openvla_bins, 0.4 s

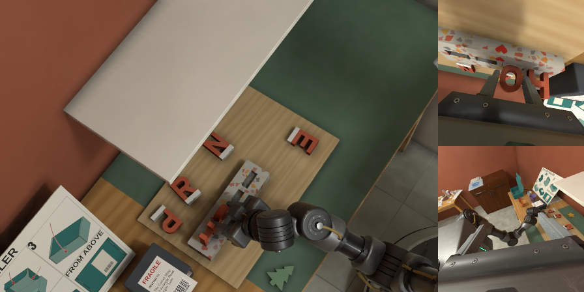R 418 -108 1152, -59 78 18, -71 -61 35, 110. L 14 163 1623, -50 -6 86, -58 77 -28, 48. Base. Camera 1634, -6 -39 -92

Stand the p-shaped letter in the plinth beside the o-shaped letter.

128 128 128 128 128 128 255 129 128 126 128 128 128 135 128 128 128
